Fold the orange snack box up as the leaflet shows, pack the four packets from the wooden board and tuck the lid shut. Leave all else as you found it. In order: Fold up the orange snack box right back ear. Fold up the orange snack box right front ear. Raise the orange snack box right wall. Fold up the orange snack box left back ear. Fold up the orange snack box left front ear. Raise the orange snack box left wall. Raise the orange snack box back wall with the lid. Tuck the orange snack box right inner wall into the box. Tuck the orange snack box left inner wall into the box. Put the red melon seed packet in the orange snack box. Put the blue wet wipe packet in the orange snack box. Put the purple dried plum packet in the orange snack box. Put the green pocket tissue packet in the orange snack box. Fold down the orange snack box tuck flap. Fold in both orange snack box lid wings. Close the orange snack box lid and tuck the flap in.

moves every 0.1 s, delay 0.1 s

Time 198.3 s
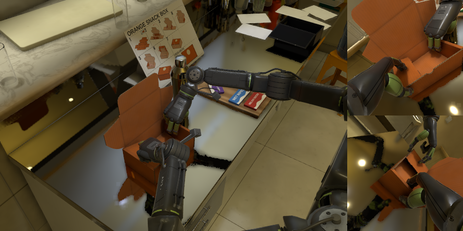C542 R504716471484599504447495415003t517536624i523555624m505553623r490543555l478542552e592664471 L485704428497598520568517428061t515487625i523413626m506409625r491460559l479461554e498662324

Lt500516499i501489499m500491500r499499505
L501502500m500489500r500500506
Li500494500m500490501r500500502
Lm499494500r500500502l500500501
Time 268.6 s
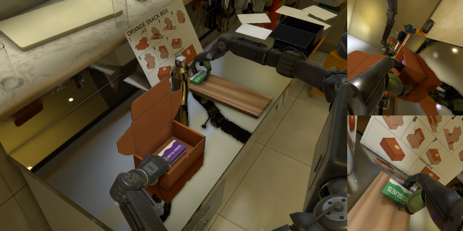C542 R535720567500600500422500563047t515514624i523576625m506576625r490541560l479539554e609663501 L487710417497589546432532434033t515477625i524429626m506429625r490460567l479461560e509671317

hold
R501498499
Rr500501498l500501499
hold
hold
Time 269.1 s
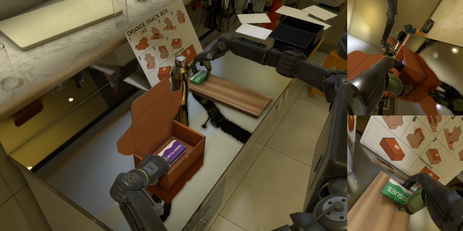C542 R535720567500600500422500563047t515514624i523576625m506576625r490541557l479540552e609663501 L487710416497589546432532434033t515477625i524429626m506429625r490460567l479461560e509671317

R505477493r499501499l500501499
R510457487
R519458477e543485511
R526471466e551486508
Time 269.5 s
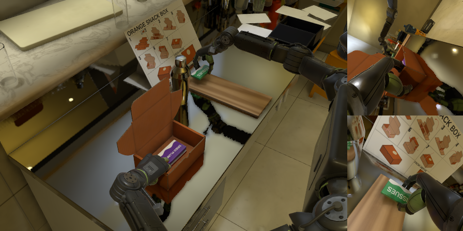C542 R538708564499600501423499563047t515514624i523576626m506576625r490542556l478542551e616660503 L487711417497589546432532434033t515477625i524429626m506429625r490460567l479461560e509671317

R530481459e551486504
R530485457
R530488456499500499500
R529489455
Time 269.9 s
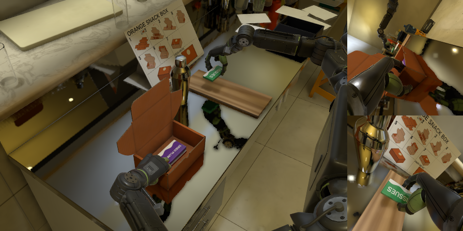C542 R550701547499600501423499563047t515514624i523576626m506576625r490542556l478542551e639653505 L487710416497589546432532434033t515477625i524429626m506429625r490460567l479461560e509671317

R523489452
R515489450
R504491448
R493492448499499499500
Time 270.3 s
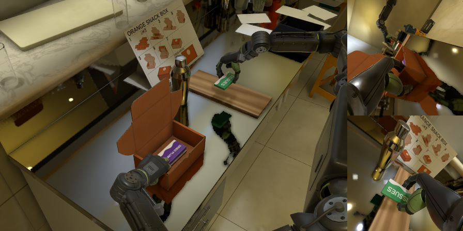C542 R558696526499600501423499563047t515514624i523576626m506576625r490542556l478542551e654644503 L487710416497588546432532434033t515477625i524429626m506429625r490460567l479461560e509671317

R483494451
R477494453
R474495454
R473495454e459521504
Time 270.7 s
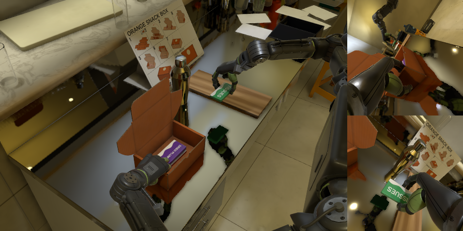C542 R550694505500600500422500563047t515514624i523576626m506576625r490542556l478542551e647649504 L487711417497589546432532434033t515477625i524429626m506429625r490460567l479461560e509671317

R473496455
R472496456
R471497456t500521497m500490498r500501500
R470497457
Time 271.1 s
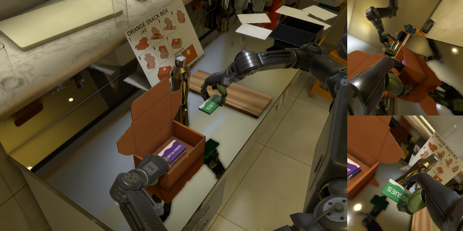C542 R537693486500600500422500563047t515514624i523576626m506576625r490542556l478542551e627659504 L487710416497589546432532434033t515477625i524429626m506429625r490460567l479461560e509671317

R469498458
R468499459500499500500
R468500459
R467500460e451502476
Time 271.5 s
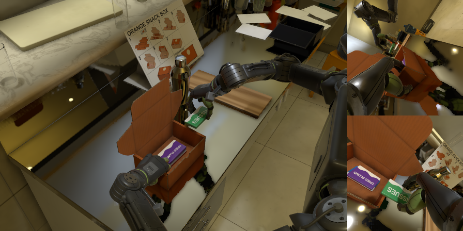C542 R523692467500600500422500562047t514514624i523576626m506576626r490543556l478542551e604665498 L487711416497589546432532434033t515477625i524429626m506429625r490460567l479461560e509671317

R467501461
R467504463
R470518472
R475531483
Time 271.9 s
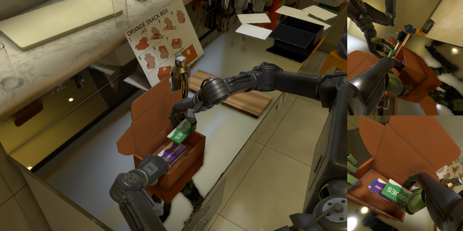C542 R507695451500600500422500562047t514514624i523576626m506576626r490543556l478542551e584667487 L487711416497588547432532434033t515477625i524429626m506429625r490460567l479461560e509671317

R484534494
R492529500t502522496
R498522502
R501516501
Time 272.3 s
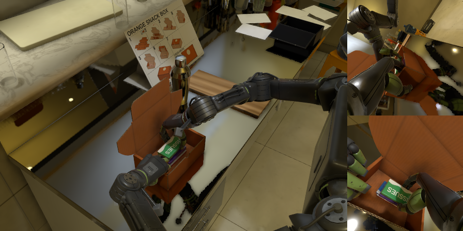C542 R501709448500600500422500562047t514514624i523576626m506576626r490543556l478542551e580673480 L487711416497588547432532434033t515477625i524429626m506429625r490460567l479461560e509671317

R502508501
R501502501
hold
R501499500
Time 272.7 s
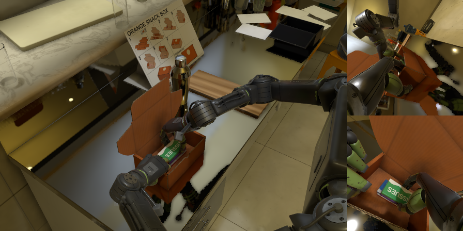C542 R501712448500600500422500562047t514514624i523576626m506576626r490543556l478542551e581675480 L487710416497588547432532434033t515477625i524429626m506429625r490460567l479461560e509671317

hold
Rt503521496
R501499501
R502500501
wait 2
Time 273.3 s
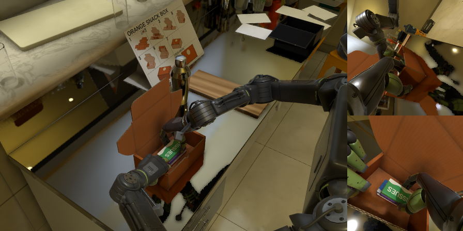C542 R501712449500600500422500562047t515514624i523576626m506576626r490543556l478542551e581675480 L487711416497588547432532434033t515477625i524429626m506429625r490460567l479461560e509671317

Rt501516498i500492499m500492498
Rt500505500i500497500m500497500
Rt500499500i500501500m500501500
Rt500497500i500503500m500503500
Rt500496500i500505500m500505500
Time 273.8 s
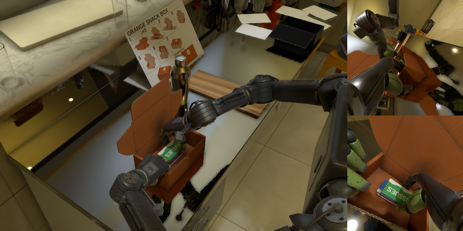C542 R501712449500600500422500562049t515513625i524576626m507576626r490543556l478542551e581675480 L487711416497588547432532434033t515477625i524429626m506429625r490460567l479461560e509671317

Rt500494500i500508500m500509500r500499502l500499504
Rt500497500i500506500m500506500r500498506l500499503
Rt500499500r500499504l501498506
R501496500t500502500l500499503e498495501
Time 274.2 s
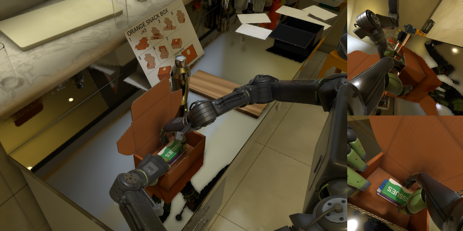C542 R501712449500600500422500562062t515508624i524584626m507585626r490542559l478541554e581675480 L487711416497588547432532434033t515477625i524429626m506429625r490460567l479461560e509671317

R503482499r500500502l500500503
R505466497t500501500l500500502
R506459496r500500502
R505462496i500499500r500500502
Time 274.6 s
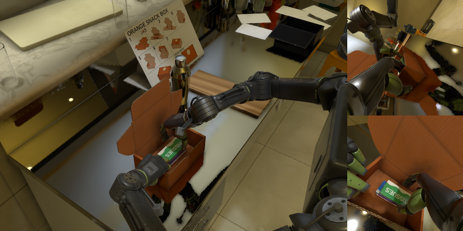C542 R502705448500600500422500562061t515509624i524585626m507585626r490541562l478540557e580671481 L487711416497588547432532434033t515477625i524429626m506429625r490460567l479461560e509671317

R503477498r500500502l501500501
Rr500500502
R501498501
Rr500499501l500500501
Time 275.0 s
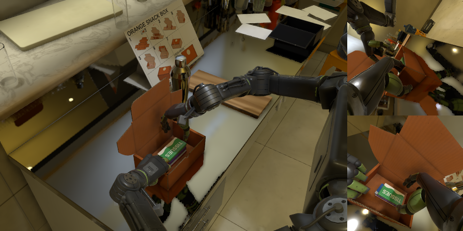C542 R503695447500600500422500562060t515509624i524584626m507585626r490541565l479540559e578668481 L487711416497588547432532434033t515477625i524429626m506429625r490460567l479461560e509671317

Rr500499501
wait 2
R500499499 L500499499500499500500 B500502497
R498499498500499500500 L500499498 B499504494
R497499497500498500500 L500499496500498500500 B499505491
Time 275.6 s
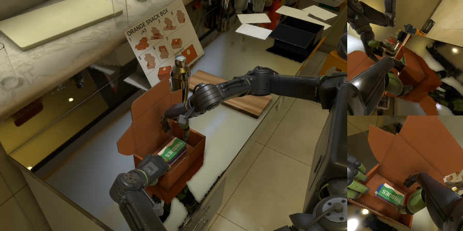C542 R503694447500600500422500562060t515509624i524584626m507585626r490540566l478539560e578667481 L487711416497588546432532434033t515477625i524429626m506429625r490460567l479461560e508671317

R497499496500497500500 L499499494500497500500 B499507488
R496499496500497500500 L499499494500497500500 B499508485
R494499495500497500500 L499499494500497500500 B498510482
R494499495500496500500 L498499494500496500500 B498511481
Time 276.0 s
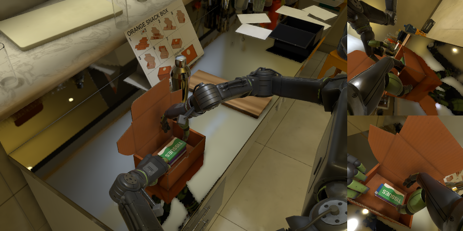C542 R503695447500600500422500562060t515509624i524584626m507585626r490540566l478540560e580667479 L487711416497589546432532434033t515477625i524429626m506429625r490460567l479461560e506671315

R494499495500496500500 L498498493500496500500 B498511480
R493499495500496501500 L498498492500496501500 B498512479
R494499495500496501500 L498499493500496501500 B498512478
R494499495500495500500 L499499493500496500500 B498512478
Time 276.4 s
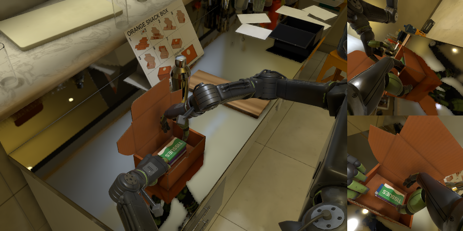C542 R503695447500600500422500563060t515509624i524584626m507585626r490540566l478540560e583667474 L487710416497589546432532434033t515477625i524429626m506429625r490460567l479461560e502670313

R493499495500495500500e495494499 L498499493500496500500 B498512478
R494499496500496500500e495496498 L499499494500496500500 B498512479
R495498496500497501500e496499497 L499499494500496500500 B498511481
R496499496500497501500 L499499494500497500500 B498509483
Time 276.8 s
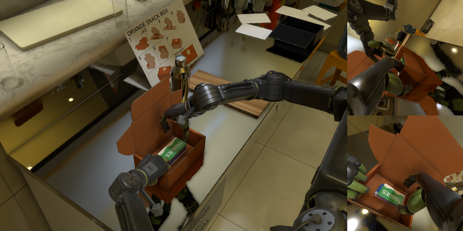C542 R503695447500600500422500562060t515509624i524584626m507585626r490540566l478540560e586665470 L487711416497589546432532435033t515477625i524429626m506429625r490460567l479461560e497670311

R496499497500497500500 L499499495500497500500 B498508486
R497499498500498500500 L500498497 B499507488
R498499498500498500500 L501498498500498500500 B499505491
L500499498 B499503494
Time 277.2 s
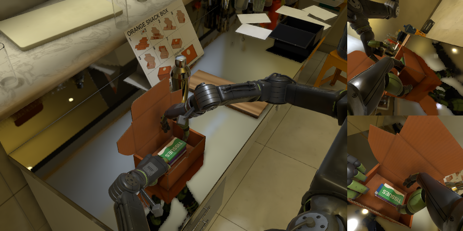C542 R503694447500600500422500563060t515509624i524584626m507585626r490540566l478540560e588665467 L487710416497588547431532435033t515477625i524429626m506429625r490460567l479461560e493670310

hold
hold
R501499500
hold
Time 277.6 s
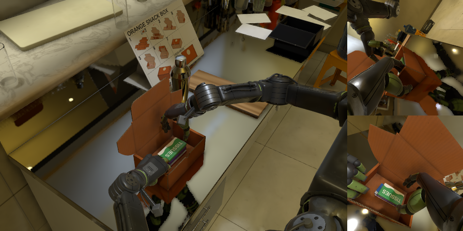C542 R503695447500600500422500563060t515509624i524584626m507585626r490540566l478540560e589665466 L487710416497589546432532435033t515477625i524429626m506429625r490460567l479461560e492670309

L501499500
hold
hold
R503478497505500506500t500501500m500499500
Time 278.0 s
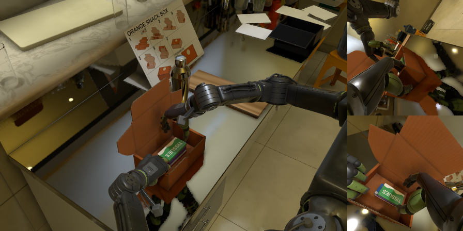C542 R503695447500600500422500563060t515509624i524584626m507585626r490540566l478540560e589665466 L487711416497589546432532435033t515477625i524429626m506429625r490460567l479461560e492670309

R504458494509500512500t500508500i500497500m500495499r500500499l500500499
R504450494510500514500t500504500i500496500r500500501l500499500
R504452494510500513500t500509499i500495499m500495499r500500499l500500499
R502454495511499513500t500499500i500499500m499500500r500500501l501500500e498483504 L501497503500499501500
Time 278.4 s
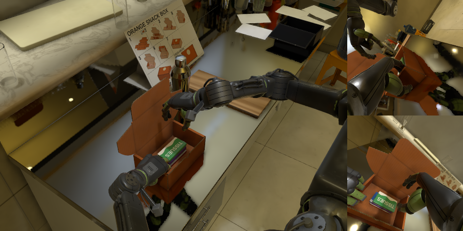C542 R503677445484598513424479561052t515514625i524581626m507580625r490540566l478539559e589661467 L487710416497588547432532435033t515477625i524429626m506429625r490460567l479461560e492670309

R499459496511499514500e497484502 L501495506500498501500t500494500i500506500m500505500
R495463499511500514500i500501500m500501500e497485502 L501496505
R492467501510500514500 Lt500494500i500506500m500505500
R488471504510500513500 Lt500495500i500506500m500505500
